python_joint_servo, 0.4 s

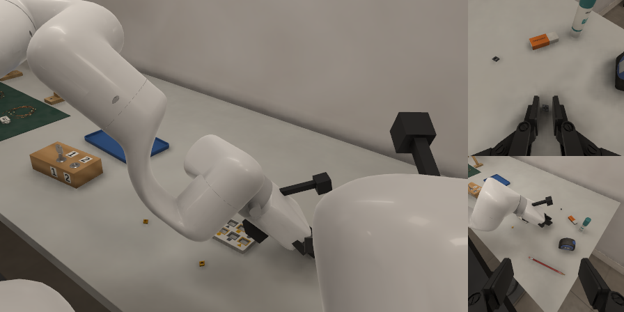R joints -15 -62 -14 160 41 64 -82, 353 -327 274, 58 56 -59, 70 -72 -1, 89. L joints 59 40 -7 93 111 -9 -97, 552 -142 36, 56 -43 -71, -61 -79 0, 19. Camera 9 -445 556, 64 58 -50, 68 -73 2
right.servo_j([-0.269, -1.076, -0.248, 2.795, 0.722, 1.122, -1.427])
right.gripper.move(0.089)
left.servo_j([1.035, 0.706, -0.125, 1.631, 1.940, -0.150, -1.692])
left.gripper.move(0.019)

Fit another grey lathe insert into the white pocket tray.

right.servo_j([-0.268, -1.074, -0.248, 2.795, 0.722, 1.122, -1.427])
left.servo_j([1.053, 0.734, -0.153, 1.610, 1.954, -0.132, -1.691])
